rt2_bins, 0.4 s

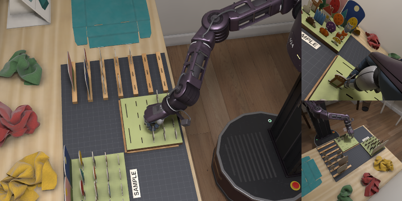R 616 113 80, 4 2 -100, 100 -9 4, 0, tips 13 35 105, 14 46 106, 6 37 58, -8 35 51, -18 34 46. Base. Camera 727 744 1206, -9 -55 -83, -99 16 0

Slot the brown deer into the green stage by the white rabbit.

0 128 128 125 128 128 128 255 127 120 130 126 136 130 128 128 128 128 128 128 128 128 128 128 128 128
